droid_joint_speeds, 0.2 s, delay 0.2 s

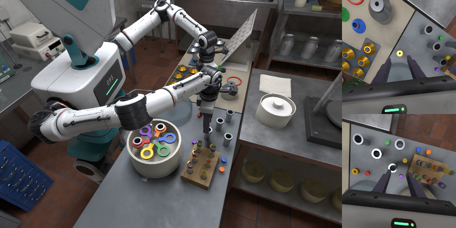R joints 109 -3 -111 59 114 -81 60, 540 29 996, 6 -1 -100, -5 -100 0, 54. L joints 123 42 -123 93 111 -79 74, 501 259 1014, 4 2 -100, 52 -86 0, 54. Torso joints 368. Base. Camera 536 -521 1654, -19 65 -73, 97 23 -4

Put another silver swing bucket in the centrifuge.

[-0.09, -0.08, -0.01, -0.12, -0.03, 0.03, -0.05, 0.58, -0.08, -0.01, -0.02, -0.16, -0.03, 0.00, -0.06, 0.58, 0.000, 0.000, 0.000, 0.00]
